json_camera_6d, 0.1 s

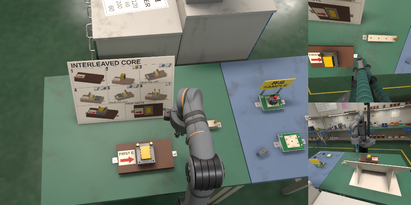R 100 121 1235, -4 43 90, 61 -70 36, 10. Base. Camera 2088, 5 -45 -89
{"arm": {"position": [0.100, 0.121, 1.235], "rotation": [-0.791, -0.565, 0.235, 0.611, -0.705, 0.360], "gripper": 0.010}, "base": [0.000, 0.000, 0.000]}

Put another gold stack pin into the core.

{"arm": {"position": [0.056, 0.143, 1.216], "rotation": [-0.791, -0.563, 0.240, 0.611, -0.704, 0.362], "gripper": 0.000}, "base": [0.000, 0.000, 0.000]}
